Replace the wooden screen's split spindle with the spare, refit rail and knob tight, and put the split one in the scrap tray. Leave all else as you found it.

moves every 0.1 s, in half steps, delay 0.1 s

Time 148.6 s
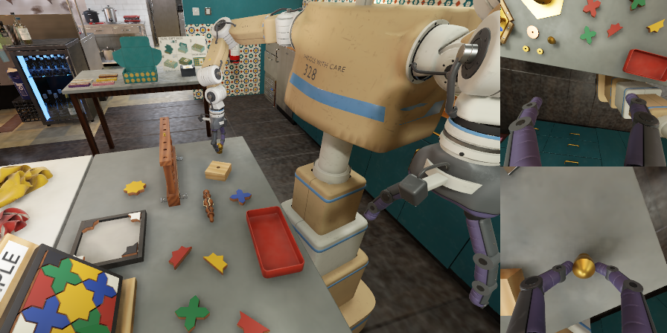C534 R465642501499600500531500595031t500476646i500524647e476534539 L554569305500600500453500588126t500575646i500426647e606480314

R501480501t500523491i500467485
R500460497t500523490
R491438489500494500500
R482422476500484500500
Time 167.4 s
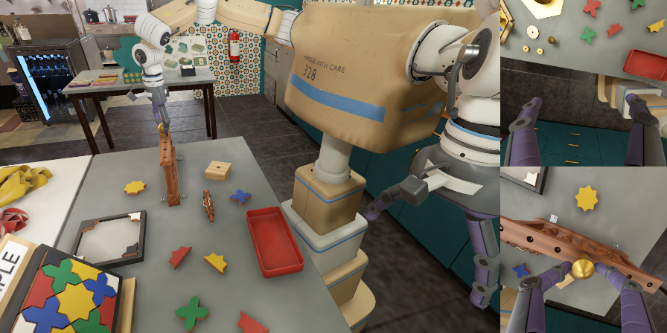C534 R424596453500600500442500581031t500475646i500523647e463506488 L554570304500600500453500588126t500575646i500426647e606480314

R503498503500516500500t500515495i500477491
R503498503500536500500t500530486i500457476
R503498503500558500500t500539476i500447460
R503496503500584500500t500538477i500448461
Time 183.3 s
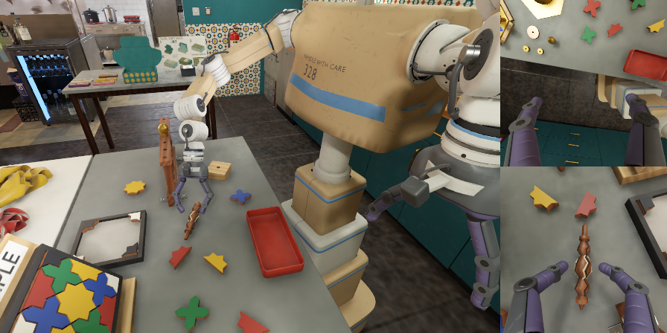C534 R455639395496587450400500507046t500468646i500531646e470557480 L554570304500600500453500588126t500575646i500426647e606480314

R503520503
hold
hold
hold
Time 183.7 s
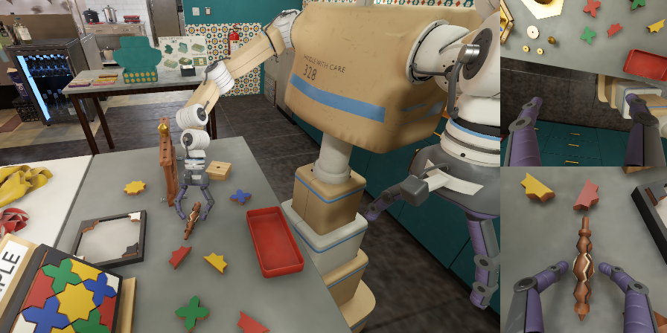C534 R455645395496587450400500507046t500468646i500531646e472561479 L554570304500600500453500588126t500575646i500426647e606480314

hold
hold
R500496503
hold
hold
R500498503
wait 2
R503496503500502500500t500504500i500496500
R503498503
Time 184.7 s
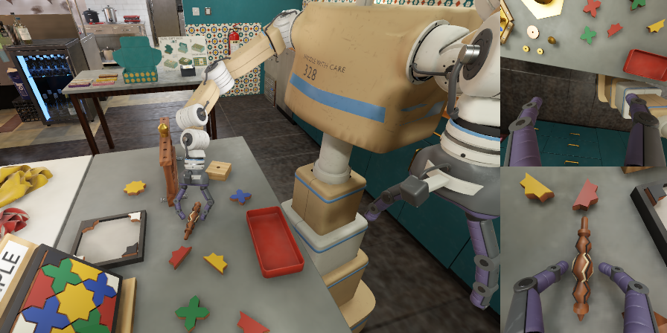C534 R455645395496587450400500508046t500468646i500531646e472561479 L554570304500600500453500588126t500575646i500426647e606480314

R501498504t500504500i500496500
R501498504t500504500i500496500
Rt500504500i500496500
Rt500504500i500496500
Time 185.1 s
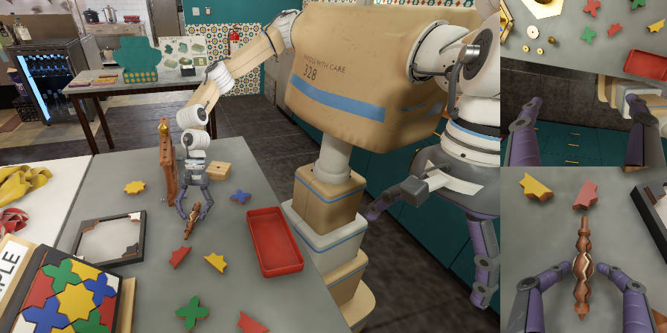C534 R455645396495587450400500508038t500473646i500527646e472562480 L554570304500600500453500588126t500575646i500426647e606480314

Rt500504500i500496500
Rt500504500i500496500
Rt500504500i500496500
Rt500501500i500498500
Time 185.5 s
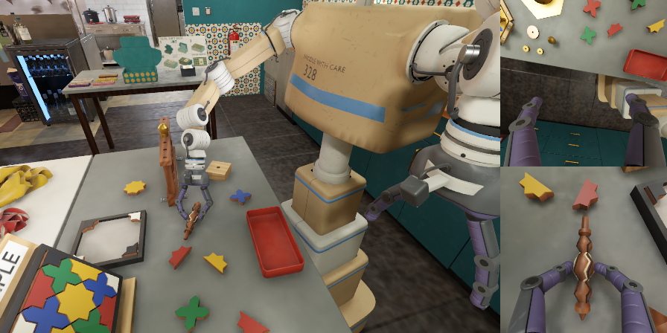C534 R455645396495587450400500508029t500477646i500523646e472562480 L554570304500600500453500588126t500575646i500426647e606480314

R500494503t500506498i500490497
R500480503t500510496i500483494
R503462503t500512496i500481493
R514444500500498500500t500513496i500481493
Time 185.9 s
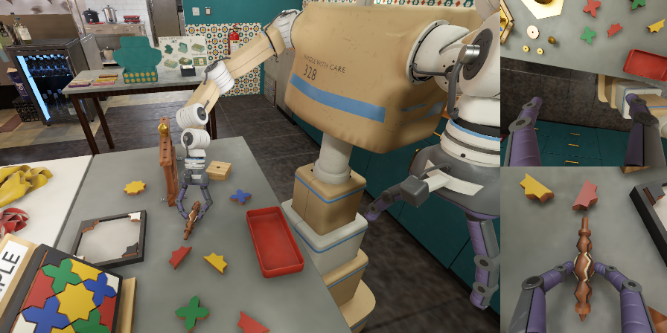C534 R455643396495587450400500509026t500479646i500522646e472561480 L554570304500600500453500588126t500575646i500426647e606480314

R528434494499496499500e492486506
R556448483500492500500e503500494
R585474474501488499500e517522483
R597490470501486499500
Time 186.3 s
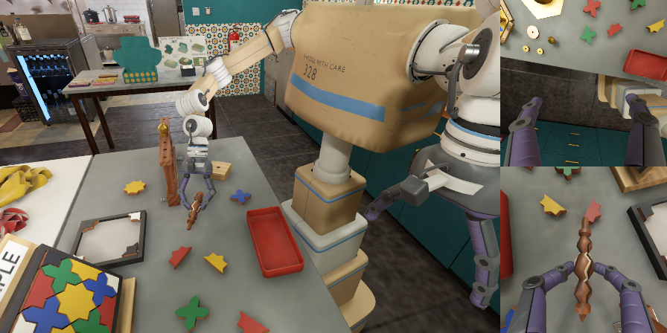C534 R461632394497586450400499506025t500479646i500521646e470559482 L554569304500600500453500588126t500575646i500426647e606480314

R602494468500484500500e527530467
R602494468500484500500e531530466
R602494468499486499500e538534462
R602494468499486499500e541532459
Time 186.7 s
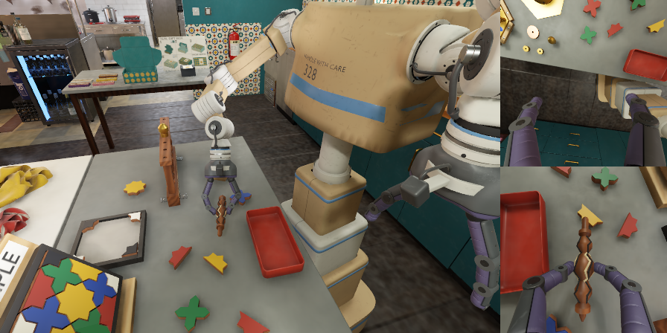C534 R481631387502587450400500495025t500479646i500521646e476565476 L554570304500600500453500588126t500575646i500426647e606480314

R602494468500486500500e546532456
R600494470500484500500e548528455
R596494471500486500500e549526456
R578494476500490500500e545522463
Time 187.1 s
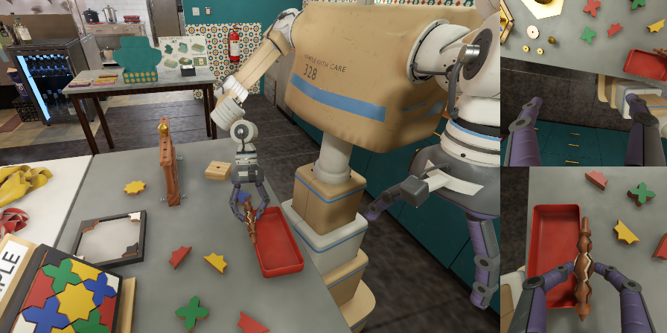C534 R502631380508587451401500485025t500479646i500521646e485572468 L554570304500600500453500588126t500575646i500426647e606480314

R558494484500492500500e534514472
R531496494
R511498500
hold
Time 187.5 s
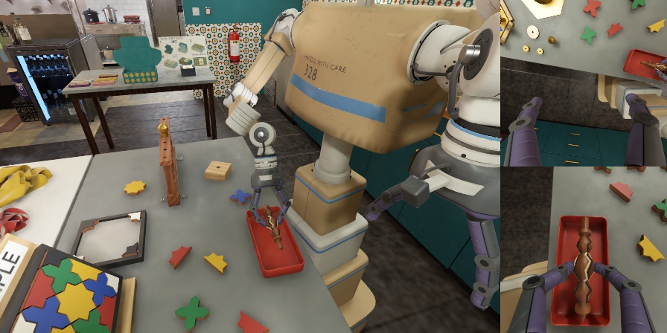C534 R514630376510587451402500479025t500479646i500521646e492575463 L554570304500600500453500588126t500575646i500426647e606480314

hold
R500516503500498500500
R501536504
R501550504
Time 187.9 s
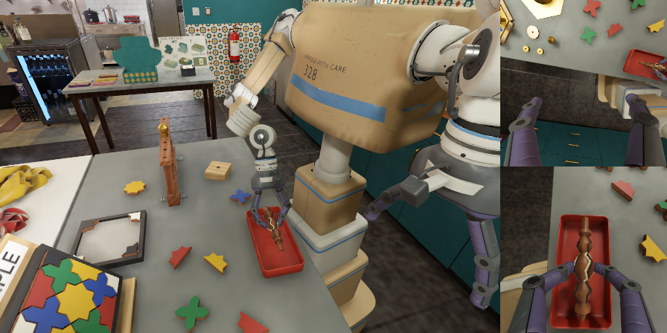C534 R514633376511587452402500478025t500479646i500521646e492576463 L554570304500600500453500588126t500575646i500426647e606480314

R501552504
R500542503
R499528504497500500500
R500514503
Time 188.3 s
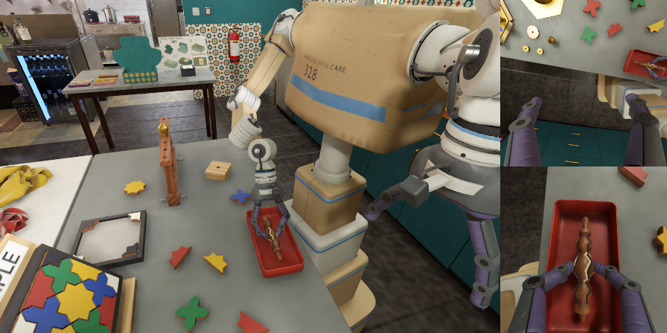C534 R515642376511587452402500478025t500479646i500521646e494578464 L554570304500600500453500588126t500575646i500426647e606480314

hold
hold
Rt500509497i500486496
Rt500503499i500495499
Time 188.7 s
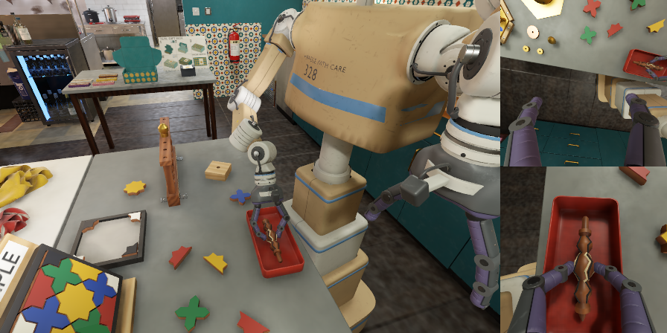C534 R515644376511586451402500478025t500479646i500521646e495579465 L554570304500600500453500588126t500575646i500426647e606480314

Rt500499500i500501500
Rt500497500i500503500
Rt500495500i500504500
hold
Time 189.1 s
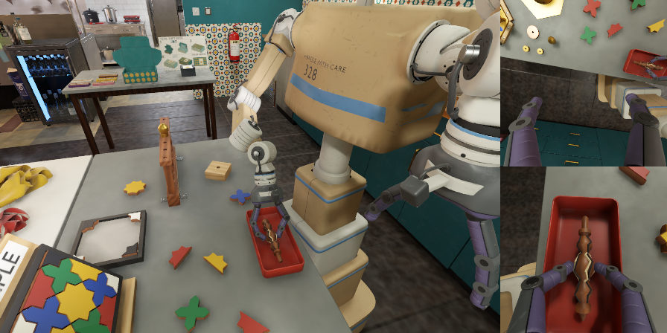C534 R514644376511586451402500478030t500477646i500524646e495579465 L554570304500600500453500588126t500575646i500426647e606480314

Rt500497500
Rt500498500
Ri500501500
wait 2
R501482504
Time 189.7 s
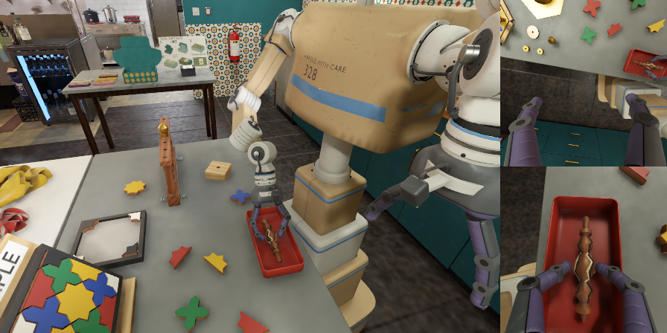C534 R515644376511586451402500478037t500473646i500526646e495579465 L554570304500600500453500588126t500575646i500426647e606480314

R501466504i500501500
R500446503
R497432500501502501500e486476480
R489422497500506500500
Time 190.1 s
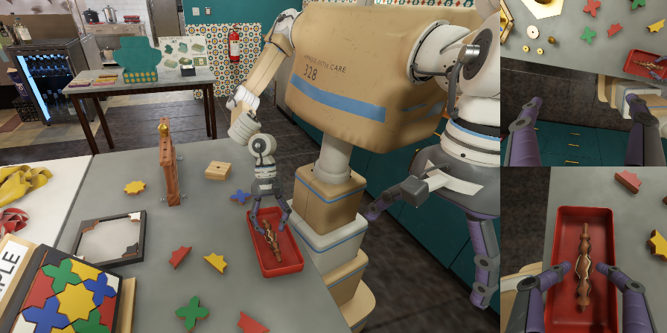C534 R514636376511586451402500478038t500473646i500527647e494578465 L554570304500600500453500588126t500575646i500426647e606480314

R477420494500512500500
R470424493501518499500
R466428492503520500500
R470444493501516501500e506482469
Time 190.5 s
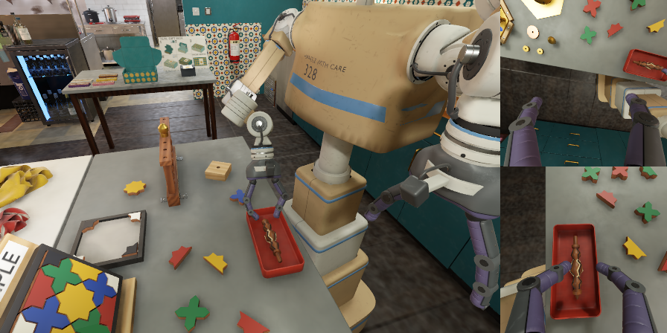C534 R509621374506586450401500488038t500473646i500527647e491573461 L554570304500600500453500588126t500575646i500426647e606480314

R479458496500512500500e521500476
R489478500e521506484
hold
R501496501
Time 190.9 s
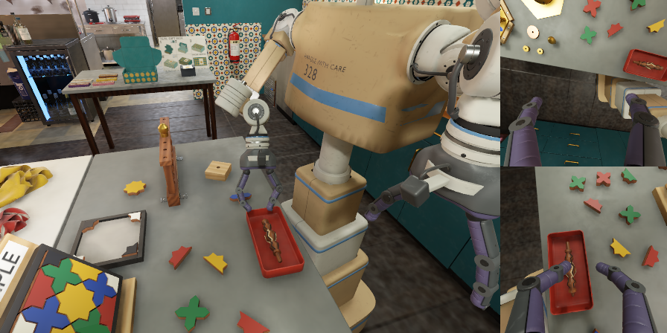C534 R505614373503586450400500495038t500473646i500527647e493572457 L554570304500600500453500588126t500575646i500426647e606480314

hold
hold
hold
hold
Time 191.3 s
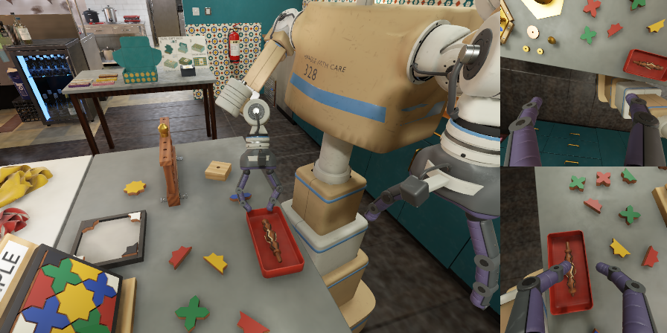C534 R505614373503586450400500495038t500473646i500527647e493572456 L554570304500600500453500588126t500575646i500426647e606480314

hold
hold
hold
hold
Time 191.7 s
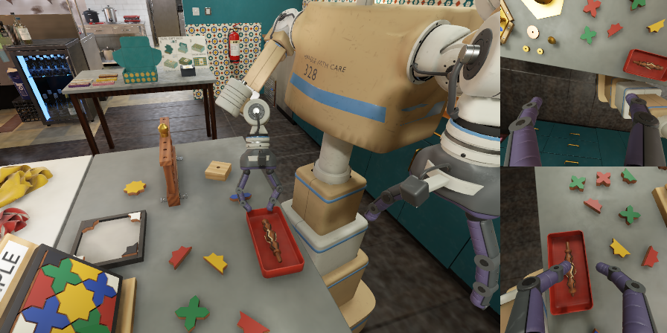C534 R505614373503586450400500495038t500473646i500527647e493572456 L554570304500600500453500588126t500575646i500426647e606480314

hold
hold
hold
hold
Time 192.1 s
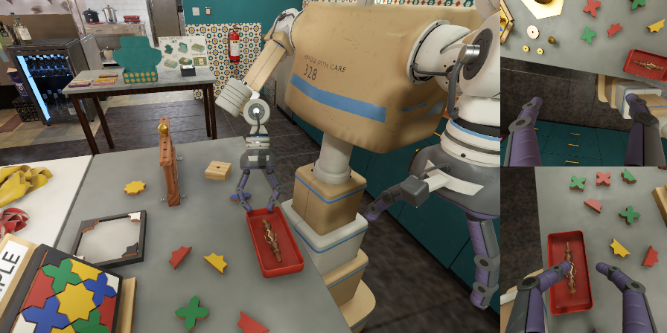C534 R505614373503586450400500495038t500473646i500527647e493572456 L554570304500600500453500588126t500575646i500426647e606480314

done
